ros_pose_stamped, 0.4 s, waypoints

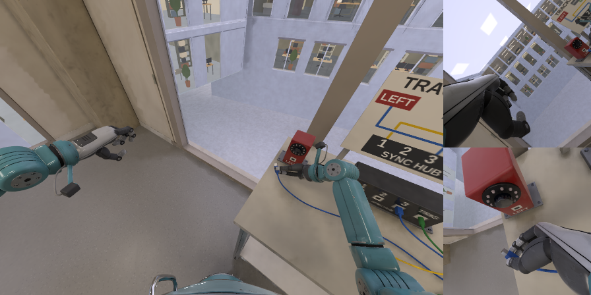R 511 -240 69, 34 87 -36, 33 -47 -82, 9, tips 16 33 125, 24 57 126, 7 57 126. L 467 291 253, 52 -24 -82, -66 50 -56, 16, tips 17 -25 107, 17 -68 108, 6 -43 74. Base. Head 0 46. Camera 121 0 606, 70 0 -72, 0 -100 0
right_pose: {position: {x: 0.5112, y: -0.2403, z: 0.0688}, orientation: {x: -0.822, y: -0.053, z: -0.242, w: 0.514}}
right_gripper: {position: 0.0087}
right_thumb: {thumb_x: 0.0158, thumb_y: 0.0333, thumb_z: 0.1246}
right_index: {index_x: 0.0238, index_y: 0.0569, index_z: 0.1258}
right_middle: {middle_x: 0.0072, middle_y: 0.0570, middle_z: 0.1260}
left_pose: {position: {x: 0.4670, y: 0.2911, z: 0.2531}, orientation: {x: -0.442, y: 0.845, z: -0.237, w: 0.184}}
left_gripper: {position: 0.0159}
left_thumb: {thumb_x: 0.0170, thumb_y: -0.0250, thumb_z: 0.1066}
left_index: {index_x: 0.0174, index_y: -0.0684, index_z: 0.1075}
left_middle: {middle_x: 0.0065, middle_y: -0.0435, middle_z: 0.0744}
base: {forward: 0.0000, left: 0.0000, turn_left: 0.000}
head: {pan: 0.001, tilt: 0.802}

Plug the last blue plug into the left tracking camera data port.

right_pose: {position: {x: 0.5197, y: -0.2732, z: 0.0629}, orientation: {x: -0.736, y: 0.122, z: -0.288, w: 0.601}}
right_gripper: {position: 0.0000}
right_thumb: {thumb_x: 0.0175, thumb_y: 0.0514, thumb_z: 0.1185}
right_index: {index_x: 0.0222, index_y: 0.0468, index_z: 0.1227}
right_middle: {middle_x: 0.0059, middle_y: 0.0471, middle_z: 0.1215}
left_pose: {position: {x: 0.4671, y: 0.2912, z: 0.2531}, orientation: {x: -0.442, y: 0.845, z: -0.237, w: 0.184}}
left_gripper: {position: 0.0162}
left_thumb: {thumb_x: 0.0170, thumb_y: -0.0252, thumb_z: 0.1066}
left_middle: {middle_x: 0.0065, middle_y: -0.0436, middle_z: 0.0737}
base: {forward: 0.0001, left: 0.0000, turn_left: 0.000}
